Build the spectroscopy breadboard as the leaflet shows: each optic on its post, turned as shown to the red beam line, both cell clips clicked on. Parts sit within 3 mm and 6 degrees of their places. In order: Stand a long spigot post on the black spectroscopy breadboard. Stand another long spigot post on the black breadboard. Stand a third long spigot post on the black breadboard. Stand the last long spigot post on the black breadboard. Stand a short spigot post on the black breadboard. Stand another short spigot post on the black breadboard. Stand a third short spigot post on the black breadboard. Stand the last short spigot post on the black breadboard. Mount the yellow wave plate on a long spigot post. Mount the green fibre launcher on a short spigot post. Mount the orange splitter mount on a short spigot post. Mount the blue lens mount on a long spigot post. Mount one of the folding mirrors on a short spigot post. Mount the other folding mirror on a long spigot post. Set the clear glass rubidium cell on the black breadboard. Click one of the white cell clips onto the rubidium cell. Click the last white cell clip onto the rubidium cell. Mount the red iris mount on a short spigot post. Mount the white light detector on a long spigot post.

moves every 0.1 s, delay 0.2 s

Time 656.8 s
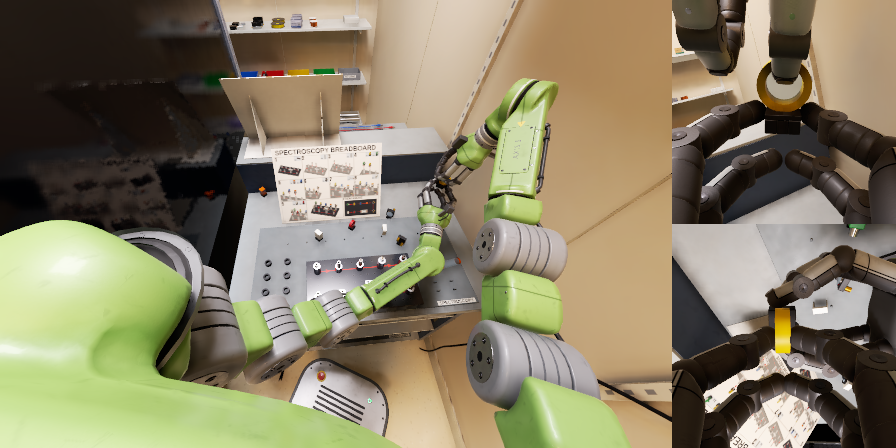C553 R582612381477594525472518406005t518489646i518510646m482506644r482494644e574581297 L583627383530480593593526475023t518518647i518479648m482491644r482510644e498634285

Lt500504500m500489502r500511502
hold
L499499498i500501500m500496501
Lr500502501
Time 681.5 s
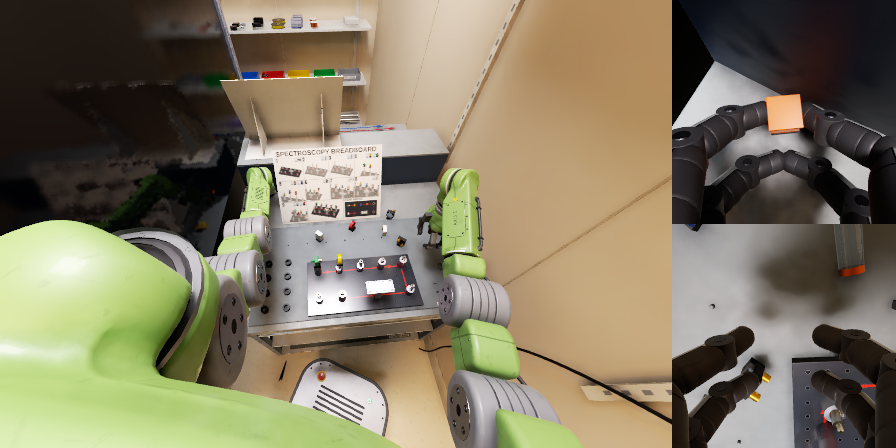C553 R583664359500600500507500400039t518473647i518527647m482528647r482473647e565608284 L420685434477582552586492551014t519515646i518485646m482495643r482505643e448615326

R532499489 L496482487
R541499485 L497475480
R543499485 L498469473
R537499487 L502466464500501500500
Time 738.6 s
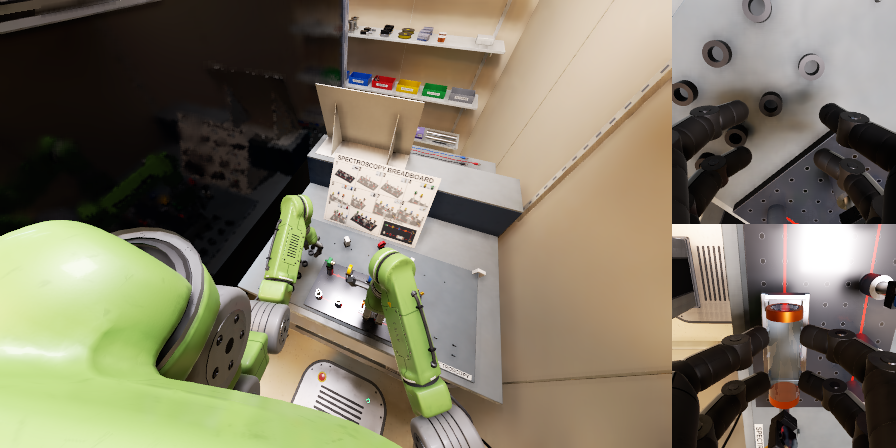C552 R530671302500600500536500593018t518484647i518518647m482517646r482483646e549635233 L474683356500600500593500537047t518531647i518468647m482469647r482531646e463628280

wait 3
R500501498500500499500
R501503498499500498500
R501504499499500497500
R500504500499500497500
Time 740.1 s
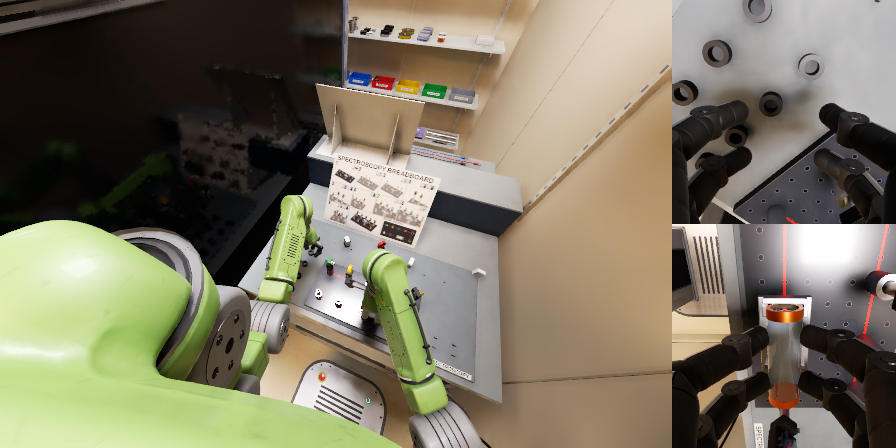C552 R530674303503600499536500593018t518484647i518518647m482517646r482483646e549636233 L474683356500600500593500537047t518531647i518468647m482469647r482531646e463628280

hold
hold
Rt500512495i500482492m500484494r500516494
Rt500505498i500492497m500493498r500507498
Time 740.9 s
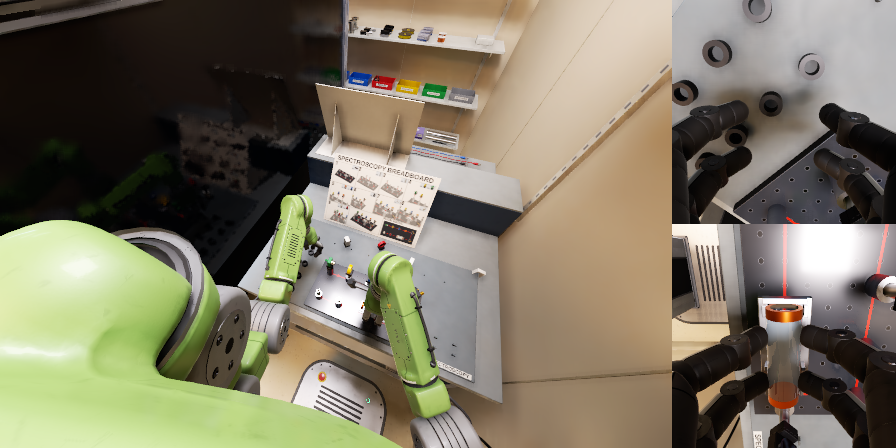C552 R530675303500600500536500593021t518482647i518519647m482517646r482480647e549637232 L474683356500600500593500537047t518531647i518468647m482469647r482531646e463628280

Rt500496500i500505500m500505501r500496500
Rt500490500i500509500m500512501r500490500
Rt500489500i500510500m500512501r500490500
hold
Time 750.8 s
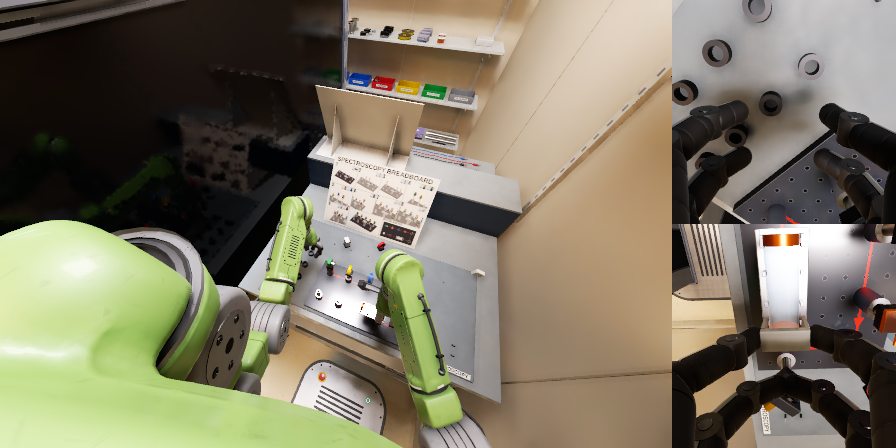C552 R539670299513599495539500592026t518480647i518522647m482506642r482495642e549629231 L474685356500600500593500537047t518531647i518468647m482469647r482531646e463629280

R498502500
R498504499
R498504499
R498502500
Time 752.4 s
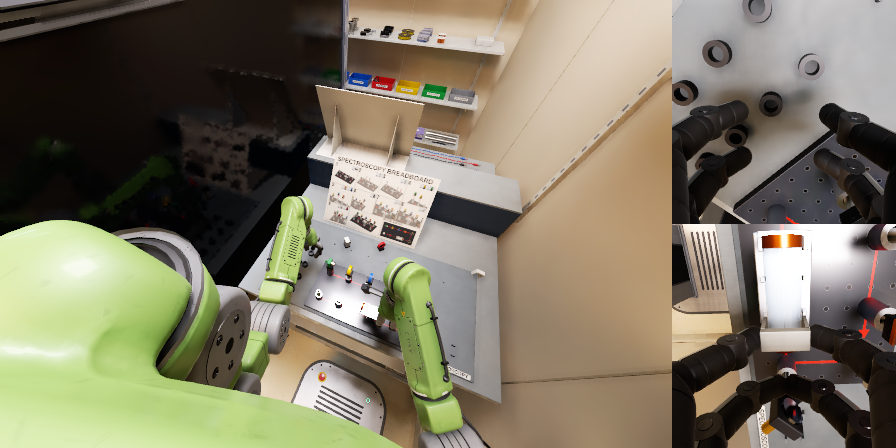C552 R540674298502600500539499592026t518480647i518522647m482506642r482495642e551636227 L474685356500600500593500537047t518531647i518468647m482469647r482531646e463629280

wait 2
Rt500509497i500486496m500495498r500505498
Rt500501500i500500501m500499500r500501500
Rt500499500i500501500m500501500r500499500
Rt500499500i500501500m500502500r500499500
Rt500498500i500502500m500502500r500498500
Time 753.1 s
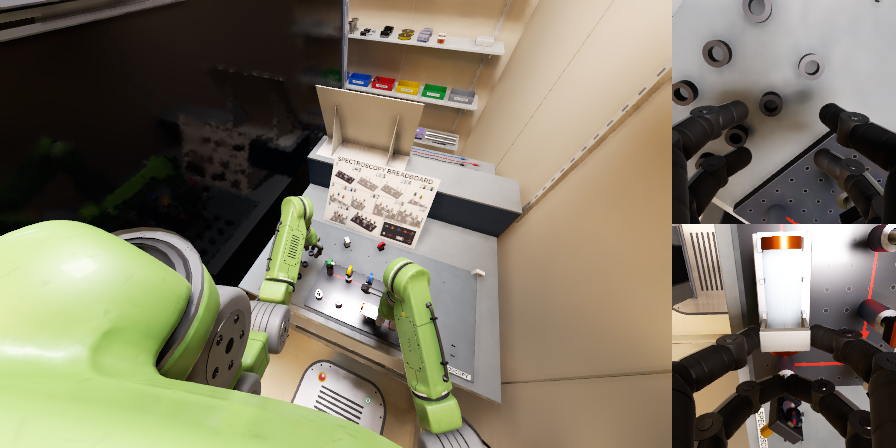C552 R540675299502600500539499592029t518479647i518524648m482507643r482494643e551637227 L474685356500600500593500537047t518531647i518468647m482469647r482531646e463629280

Rt500498500i500502500m500503500r500497500
Rt500492499i500508499m500513502r500485502
Rt500491499i500509499m500519503r500480503
Ri500506499m500517503r500481503
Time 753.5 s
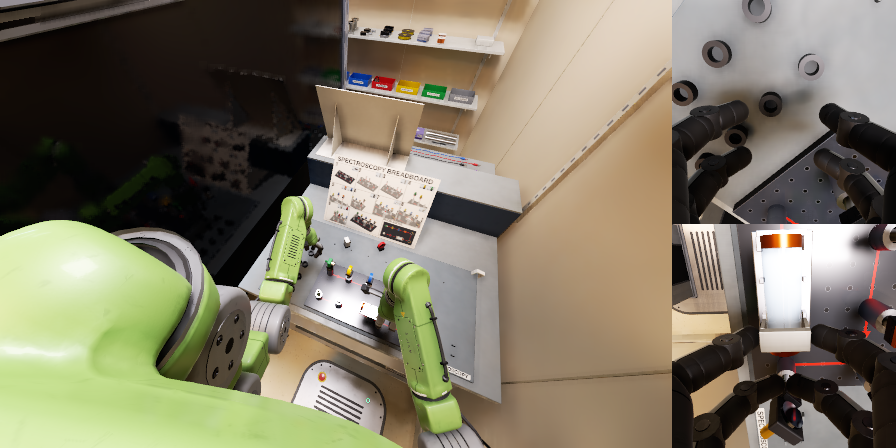C552 R540675298502600499539500592034t518476647i518526648m482510643r482491643e551637227 L474685356500600500593500537047t518531647i518468647m482469647r482531646e463629280

Ri500501500m500512502r500488502
Rr500494501
hold
Rr500498500
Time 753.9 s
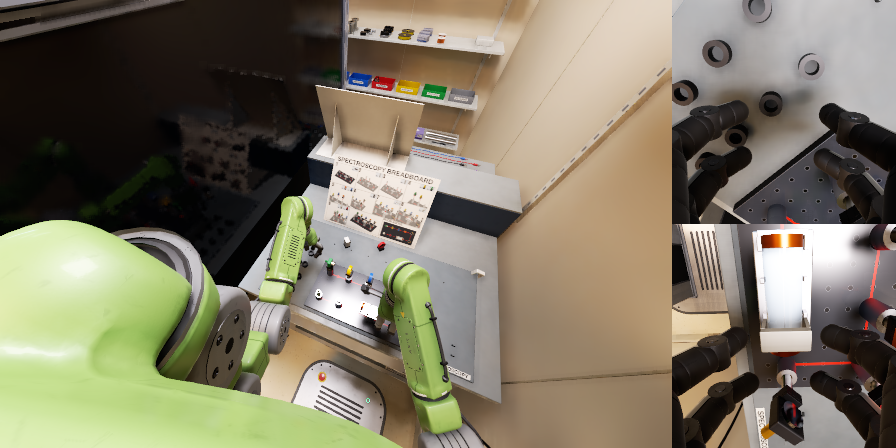C552 R540675298502600499539500592049t518468646i518533647m482529646r482471646e551637227 L474685356500600500593500537047t518531647i518468647m482469647r482531646e463629280

hold
R500498499
R500497499
R500491499
R501482499
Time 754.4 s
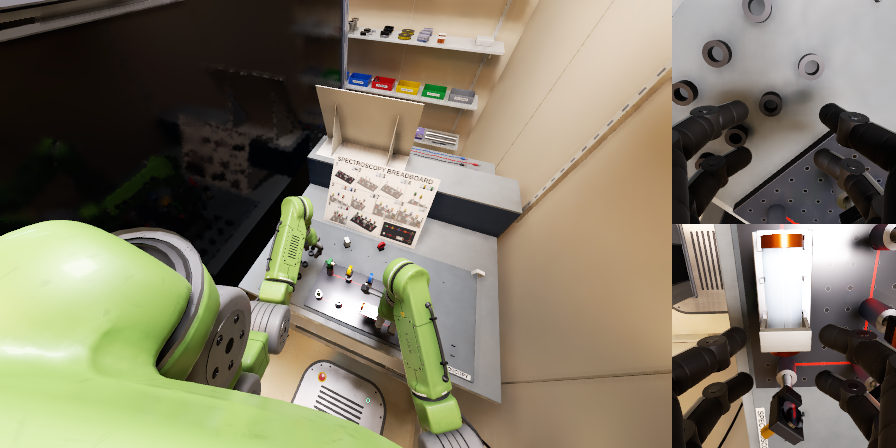C552 R540675298502600499539500592048t518468646i518532647m482531646r482469646e551636227 L474685356500600500593500537047t518531647i518468647m482469647r482531646e463629280

R505480501501498500500e500482501
R513487504501494500500e501484501
R527495511501488500500e501489505
R543499519502482500500
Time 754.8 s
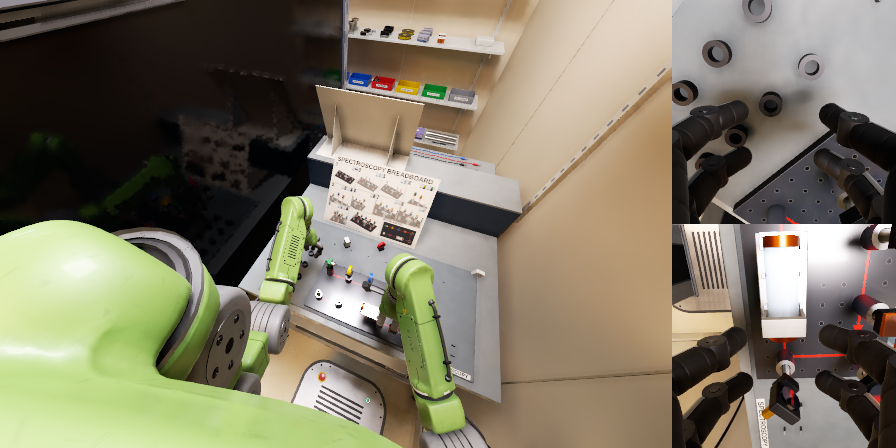C552 R541669299502600500537499593048t518468646i518532647m482531646r482468646e551631227 L474686356500600500593500537047t518531647i518468647m482469647r482531646e463629280

R554499525503477499500
R560499527503474498500
R563499528503473497500
R564499529503472497500
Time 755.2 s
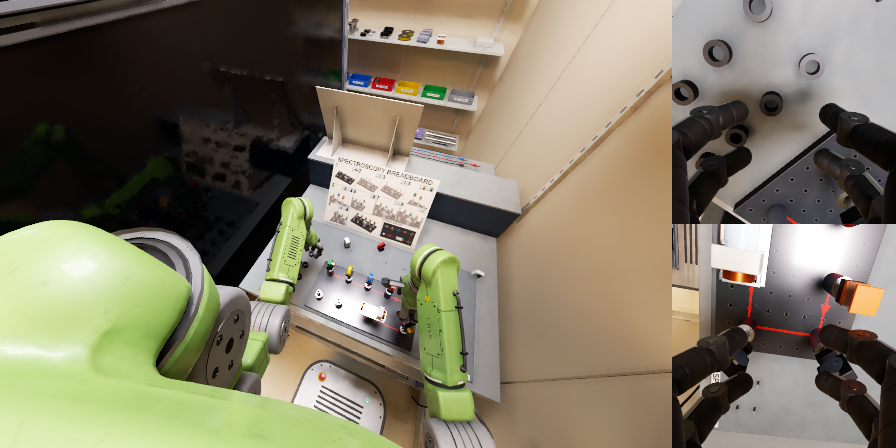C552 R559669308502600503511497599048t518468646i518532647m482531646r482468646e553630234 L474686356500600500593500537047t518531647i518468647m482469647r482531646e463629280

R562499528504472497500
R562498528504472497500
R561498528504472496500
R562498529504472495500
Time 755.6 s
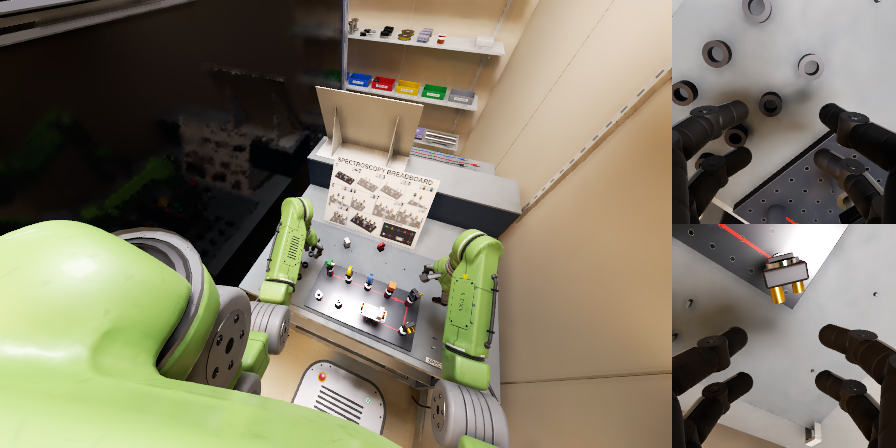C552 R585669320502600508471493595048t518468646i518532647m482531646r482468646e560627247 L474686356500600500593500537047t518531647i518468647m482469647r482531646e463629279

R561499528504473495500
R560499528504473495500
R560507528504472494500
R558519527503473494500
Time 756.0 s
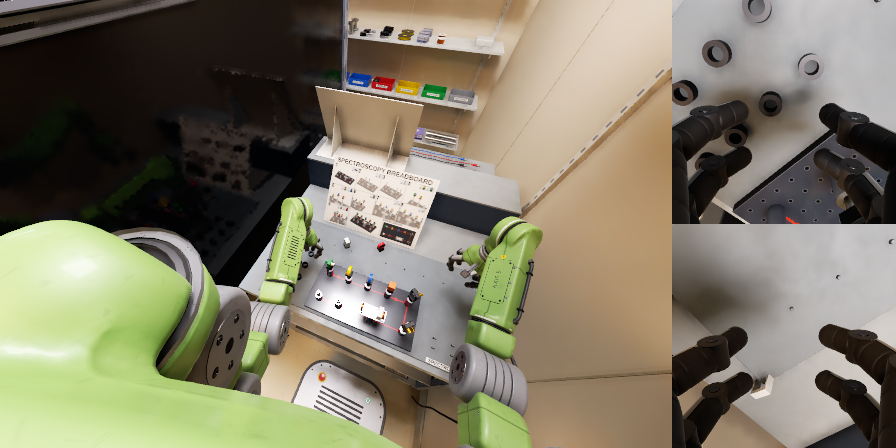C553 R611669332503599513436492576048t518468646i518532647m482531646r482468646e573621260 L473686356500600500593500537047t518531647i518468647m482469647r482531646e463629279

R552533523503476494500
R542543519503480495500
R528543513503486496500
R514530506503493497500
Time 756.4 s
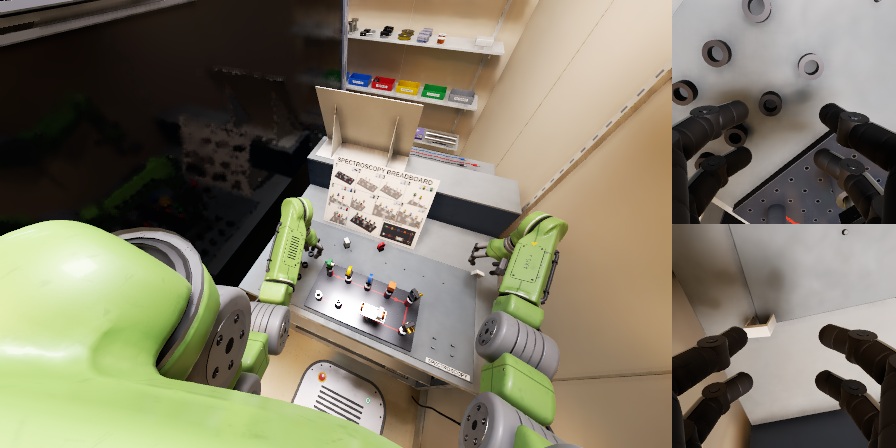C553 R634679342503599517412495548048t518468646i518532647m482531646r482468646e587615271 L473686356500600500593500537047t518531647i518468647m482469647r482531646e462629279

R504517502
hold
hold
R498499499
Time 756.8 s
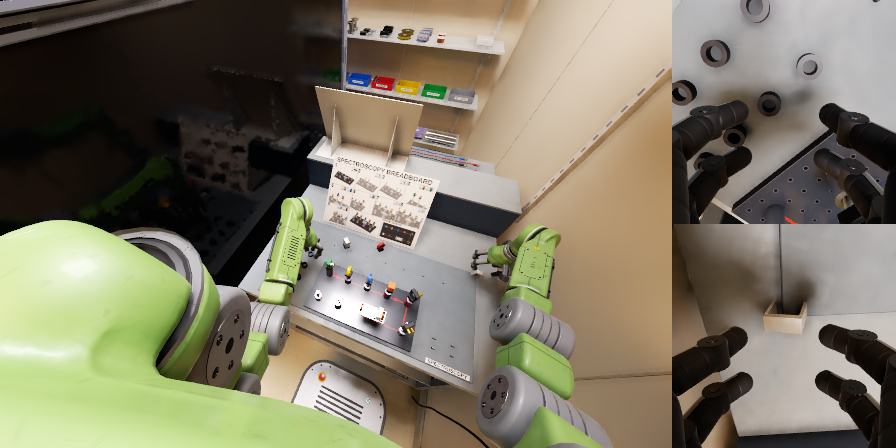C553 R640691345504598519408496539048t518468646i518532647m482531646r482468646e590614273 L473686355500600500593500537047t518531647i518468647m482469647r482531646e462629279

hold
R500502501500500501500e503503503 Le501505503
R501505503501501504500
R501509503501501505500
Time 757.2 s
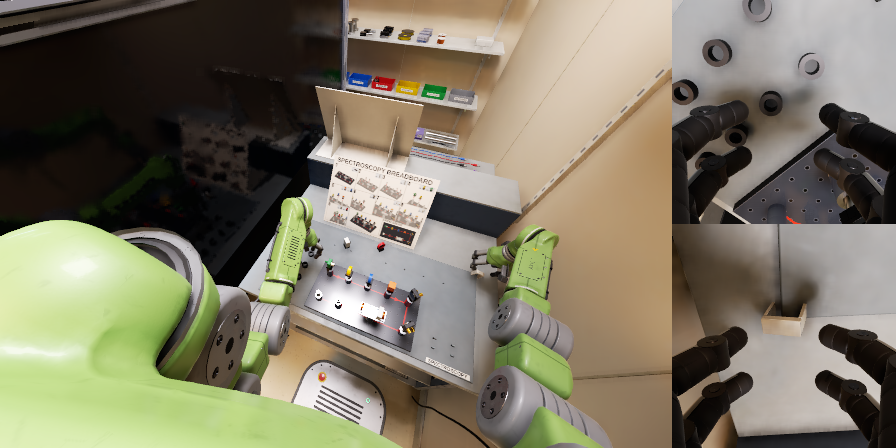C553 R640691345504598520408496539048t518468646i518532647m482531646r482468646e590615274 L473686356500600500593500537047t518531647i518468647m482469647r482531646e462630279

R501512502
R499515499500500501500e506497506
R499511498
R499506499
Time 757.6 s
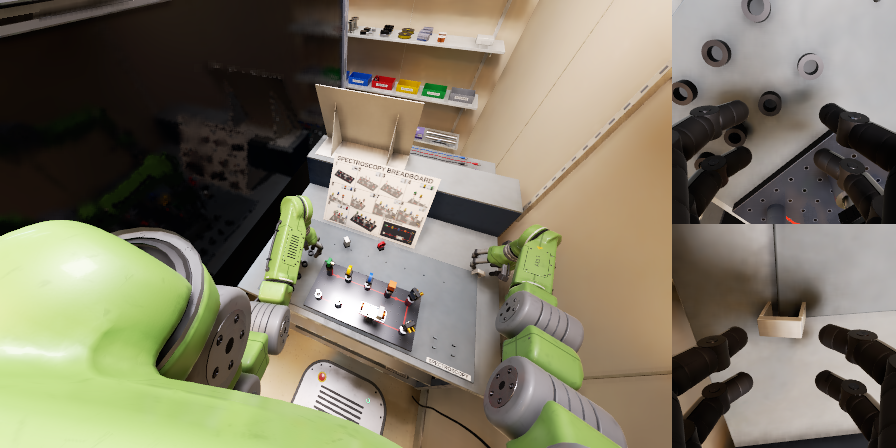C553 R640694347499598520409491540048t518468646i518532647m482531646r482468646e594612276 L473684355500600500593500537047t518531647i518468647m482469647r482531646e462629279

hold
hold
hold
hold
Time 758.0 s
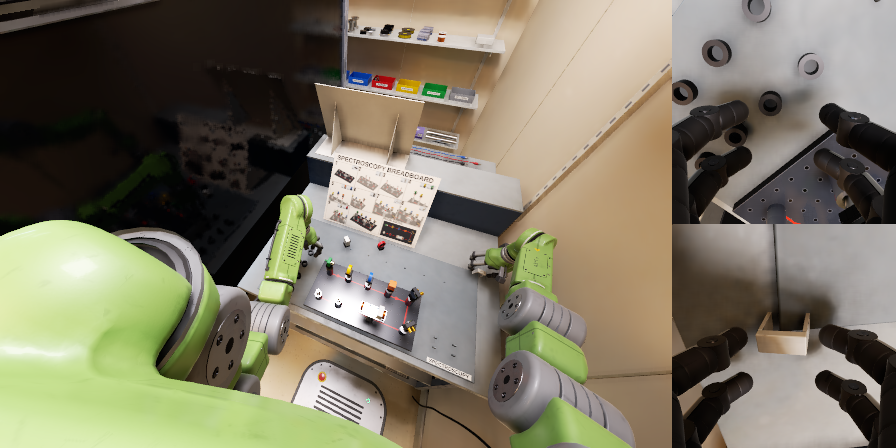C553 R640696347499598520409491540048t518468646i518532647m482531646r482468646e594611277 L473683355500600500593500537047t518531647i518468647m482469647r482531646e462629279

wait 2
R498498498
hold
R498498498
hold
Re501505501
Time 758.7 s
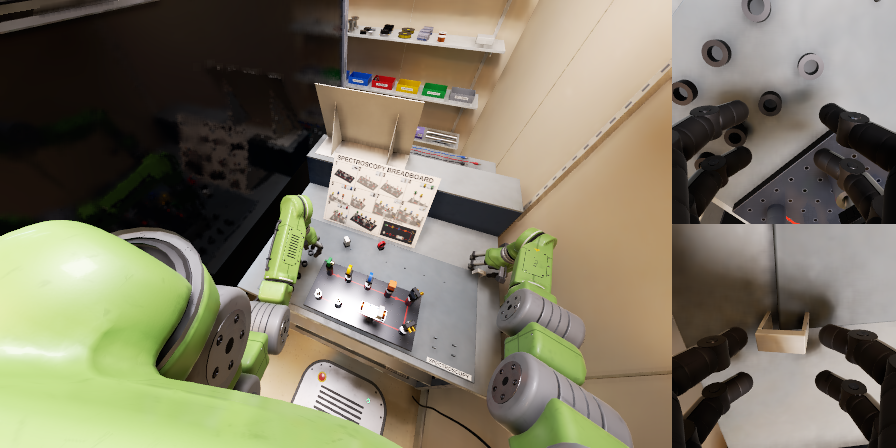C553 R640696347499598520409491540048t518468646i518532647m482531646r482468646e594611276 L473683355500600500593500537047t518531647i518468647m482469647r482531646e462629279

R499499499
hold
Rt500502500i500497500m500498500r500502500
Rt500508500i500491500m500492500r500508500
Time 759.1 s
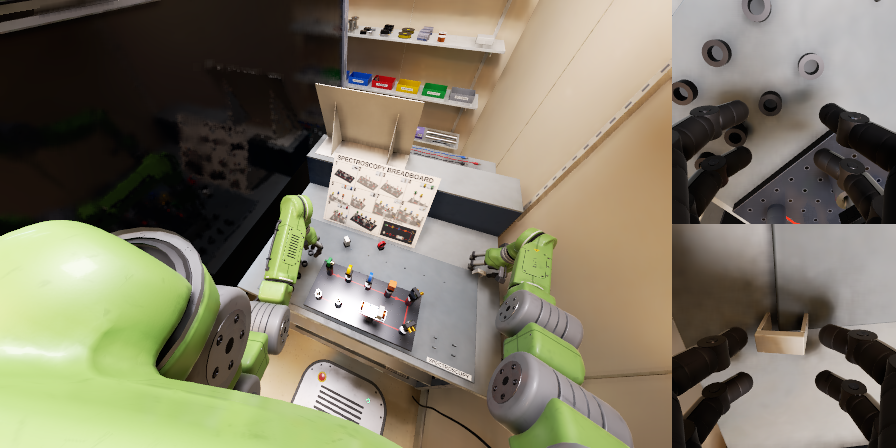C553 R640696347499598520409491540048t518468646i518532647m482531646r482468646e594612276 L473683355500600500593500537047t518531647i518468647m482469647r482531646e462629279

Rt500511500i500488500m500489500r500512500
Rt500511500i500488500m500489500r500512500
Rt500505500i500498499m500496500r500505500
Rt500505498i500491497m500494498r500506498
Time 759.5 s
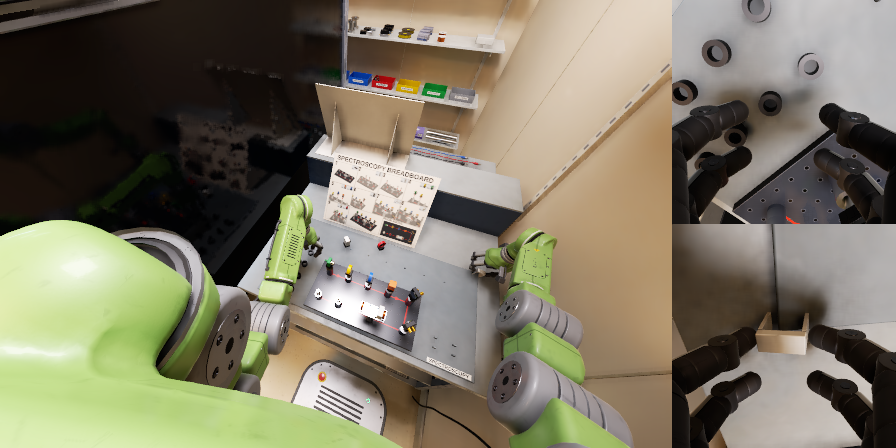C553 R640696347499598520409491540030t518477647i518523647m482521646r482479647e594612276 L473683355500600500593500537047t518531647i518468647m482469647r482531646e462629279

Rt500510495i500481492m500487494r500513494
Rt500514494i500475490m500482492r500518492
Ri500477491
Rt500517495i500476491m500491497r500509497
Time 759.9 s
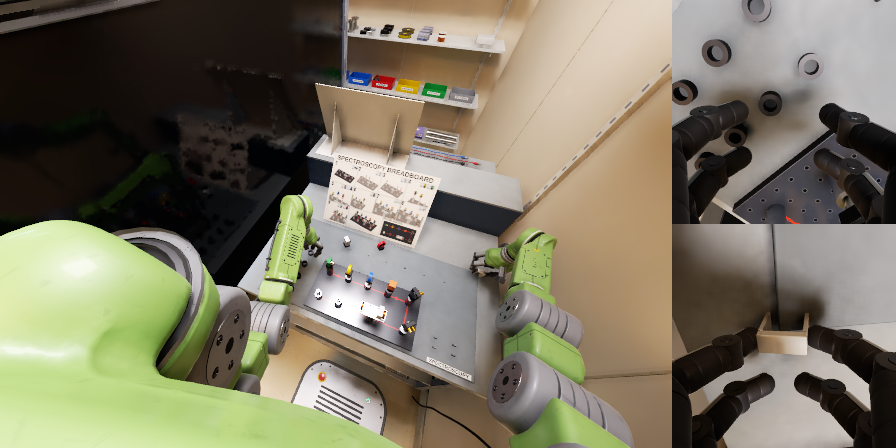C553 R640696347499598520409491540027t518478646i518521646m482508641r482492641e594612276 L473683355500600500593500537047t518531647i518468647m482469647r482531646e462629279

Rr500506498
hold
hold
R497490498e498504497
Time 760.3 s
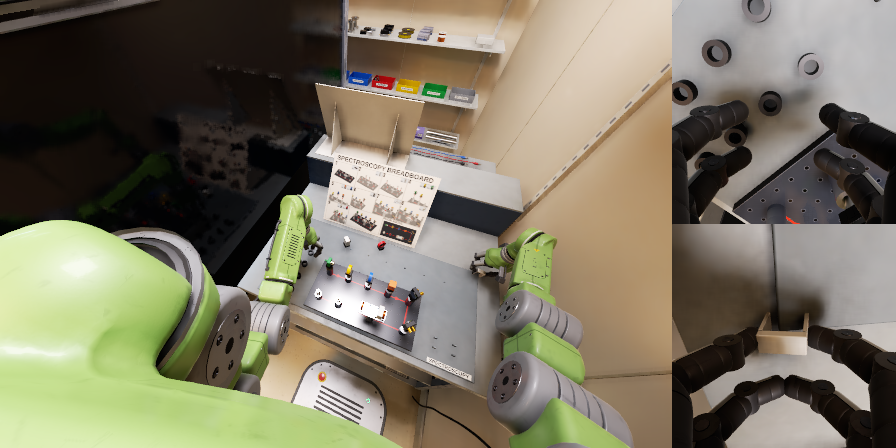C553 R640696347499598520409491540027t518479646i518522646m482506641r482494641e594612276 L473683355500600500593500537047t518531647i518468647m482469647r482531646e462629279

R494480498500498500500e493509493
R483463494500494499500e484518487
R469448489500489499500e476519482 Le500500502
R451439484500482498500
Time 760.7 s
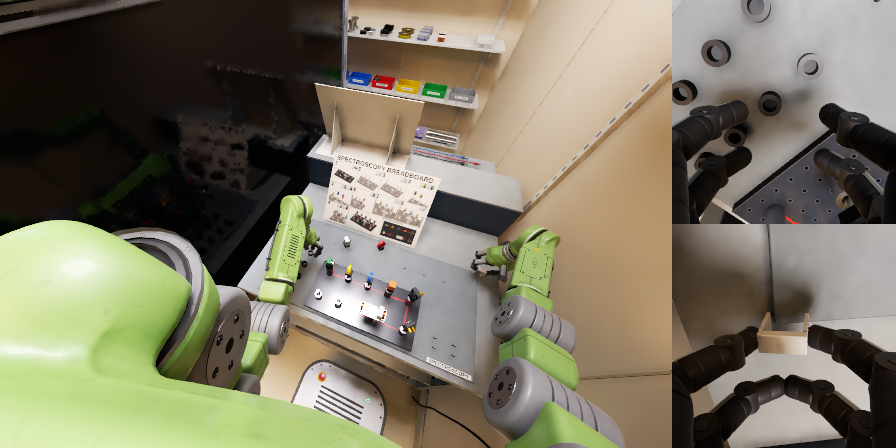C553 R637688346499598520407492536027t518479646i518522646m482506641r482494641e589617272 L473684355500600500593500537047t518531647i518468647m482469647r482531646e462629279

R437441481500477497500
R430455478500474497500
R428470477500473497500
R429486477499473498500
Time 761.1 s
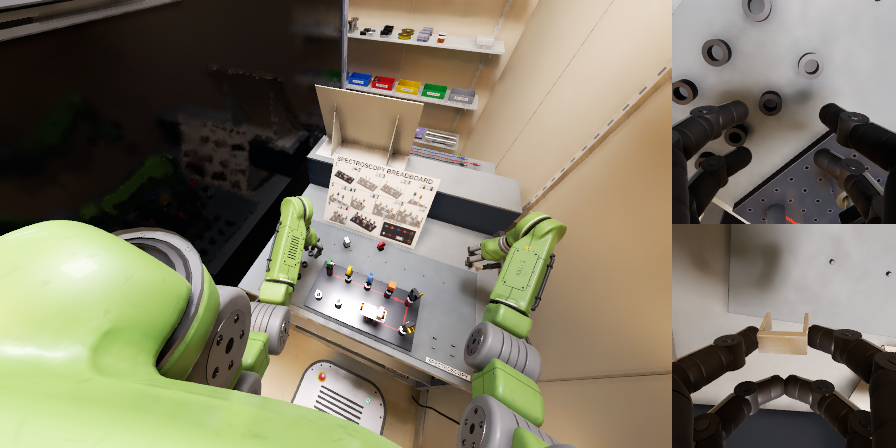C553 R614666339498598522400497507027t518479646i518522646m482506641r482494641e575626262 L473685355500600500593500537047t518531647i518468647m482469647r482531646e463630279

R430495477499473498500
R429500476500473498500
R429501475501473497500
R429500474501473497500
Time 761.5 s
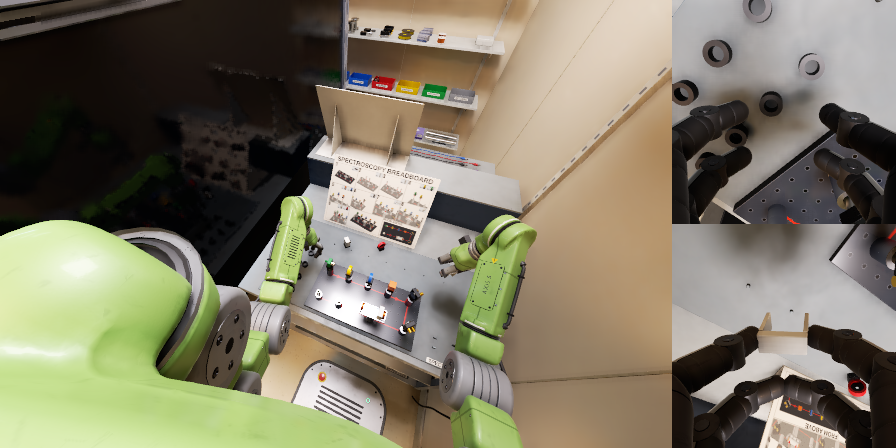C553 R584663329495598521405502470027t518479646i518522646m482506641r482494641e561630249 L474685356500600500593500537047t518531647i518468647m482469647r482531646e463630279

R429500474501473497500
R430500474501473498500
R430501474501473498500
R430501473502473497500
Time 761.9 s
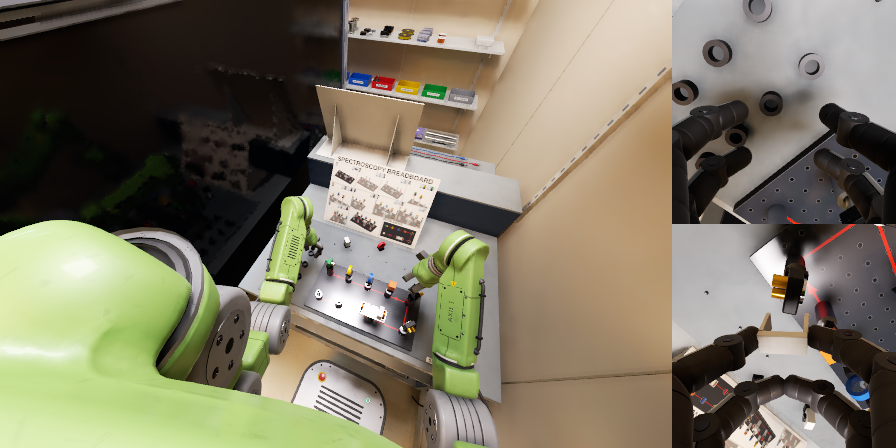C552 R555663319493598521423508437027t518479646i518522646m482506641r482494641e553633236 L474685356500600500593500537047t518531647i518468647m482469647r482531646e463630280

R433501474502474497500
R443501477501478498500
R456502482501482499500
R473507489501489500500
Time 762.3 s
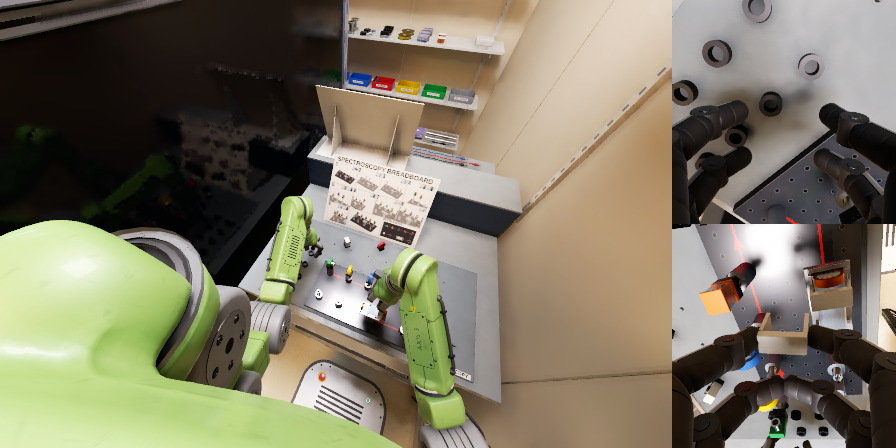C552 R528663309491597520450513414027t518479646i518522646m482506641r482494641e550634228 L474685356500600500593500537047t518531647i518468647m482469647r482531646e463630280

R487512494500495501500
R496509497500498501500
hold
hold
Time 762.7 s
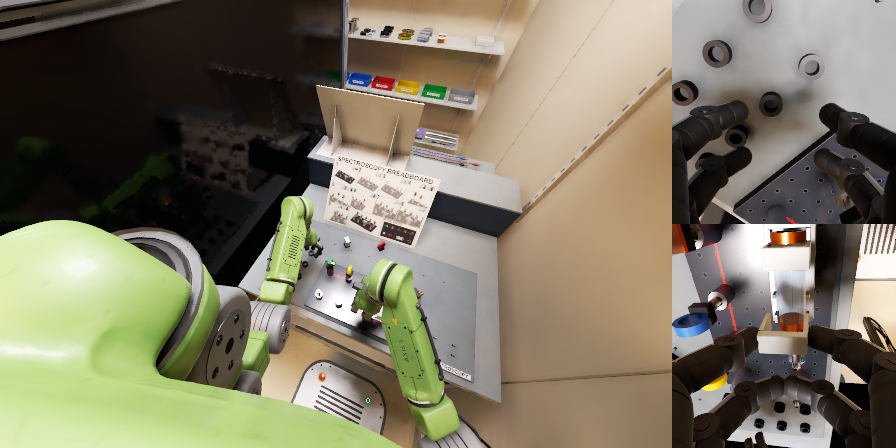C552 R521666306489597520459514410027t518479646i518522646m482506641r482494641e551635226 L474685356500600500593500537047t518531647i518468647m482469647r482531646e463630280

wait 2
R500500499
hold
R501500499
R501500499
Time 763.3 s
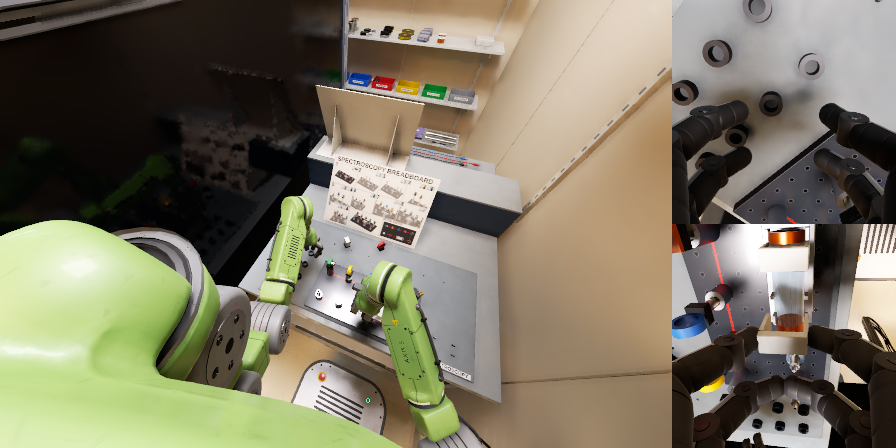C552 R521667306489597520459514410027t518479646i518522646m482506641r482494641e551635226 L474685356500600500593500537047t518531647i518468647m482469647r482531646e463630280

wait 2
R500501499
R500503499500500501500
R501504498501500504500
R502503498503500507500
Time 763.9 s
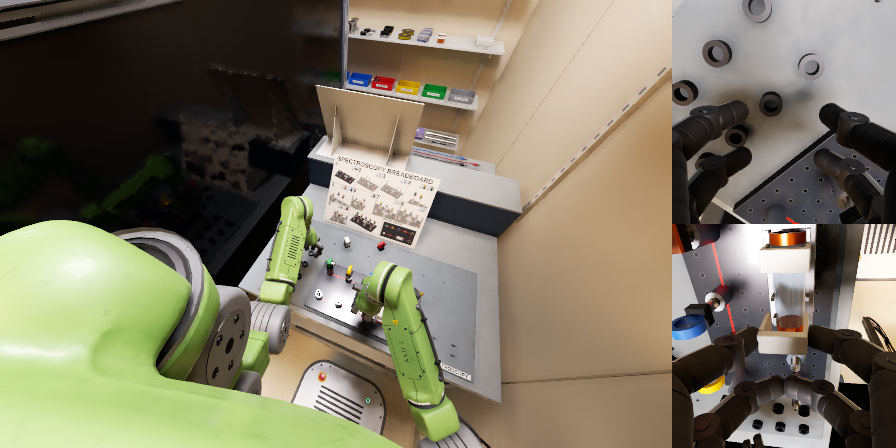C552 R521667306488597520459514410027t518479646i518522646m482506641r482494641e551636226 L474685356500600500593500537047t518531647i518468647m482469647r482531646e463630280

R503503497504500509500
R503502497504500510500
R503502497504500510500
R503502498505500510500
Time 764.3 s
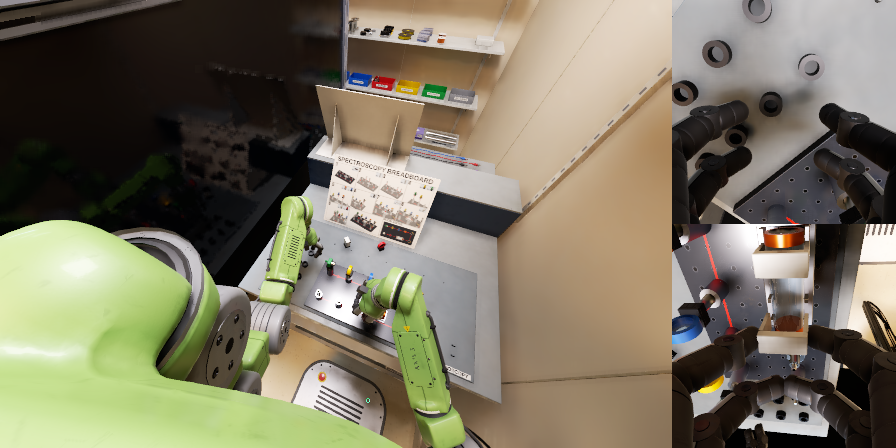C552 R522669306477594524458513410027t518479646i518522646m482506641r482494641e552638221 L474685356500600500593500537047t518531647i518468647m482469647r482531646e463630280

R503503498504500508500
R502504498
R502504498
R503503498
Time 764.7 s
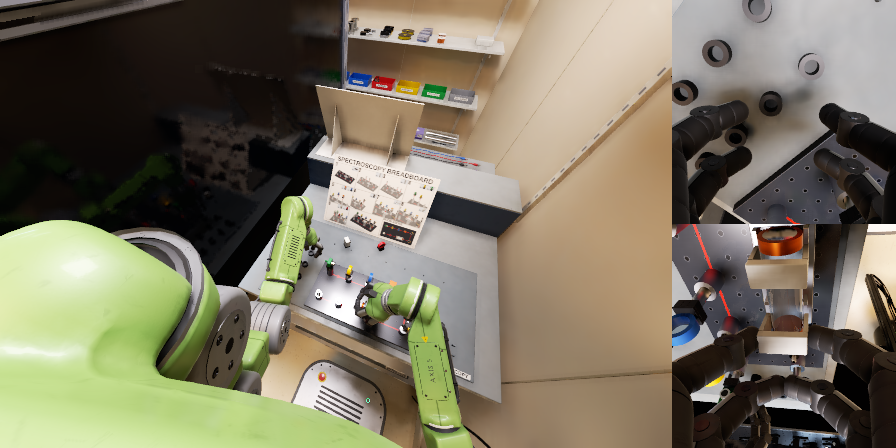C552 R522670306467590529456512411027t518479646i518522646m482506641r482494641e552639216 L474685356500600500593500537047t518531647i518468647m482469647r482531646e463630280

R502502498499500498500
R499501499498500495500
R497501500498500493500
R497502501497500493500
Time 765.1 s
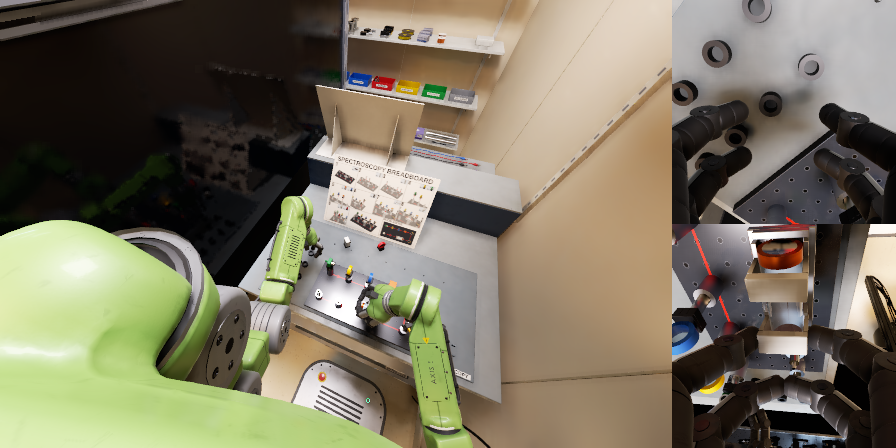C552 R523671305470591527457512411027t518479646i518522646m482506641r482494641e553639216 L474685356500600500593500537047t518531647i518468647m482469647r482531646e463630280

R497502500497500493500
R497501500497500493500
R496501500497500493500
R496502500497500493500
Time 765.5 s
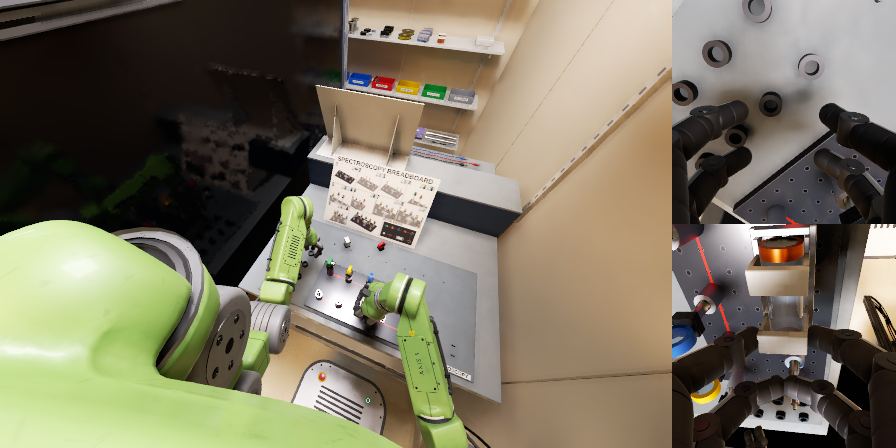C552 R522672306479595523458513410027t518479646i518522646m482506641r482494641e552638221 L474685356500600500593500537047t518531647i518468647m482469647r482531646e463630280

R497503500498500494500
R499504499
R500503499t500517493i500476491
hold
